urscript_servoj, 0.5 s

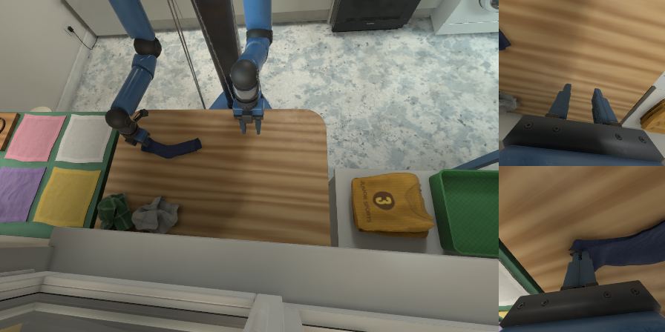R joints 8 2 94 -8 -96 5, 442 -295 173, -3 -14 -99, 24 96 -14, 4. L joints -3 -2 125 0 -109 2, 445 200 319, 24 -1 -97, 1 100 0, 41. Torso joints 717. Base. Camera 814 306 1028, -31 -14 -94, -7 99 -12
servoj([0.1330, 0.0404, 1.6330, -0.1414, -1.6819, 0.0917]) # right
rq_move(244) # right
servoj([-0.0465, -0.0358, 2.1761, -0.0047, -1.8982, 0.0322]) # left
rq_move(145) # left
set_torso([0.717])
set_base([0.000, 0.000, 0.0000])

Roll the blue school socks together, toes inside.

servoj([0.1901, 0.0460, 1.6290, -0.1443, -1.6749, 0.0344]) # right
rq_move(255) # right
servoj([-0.0481, -0.0366, 2.1779, -0.0059, -1.8989, 0.0332]) # left
set_base([0.001, 0.022, -0.0012])
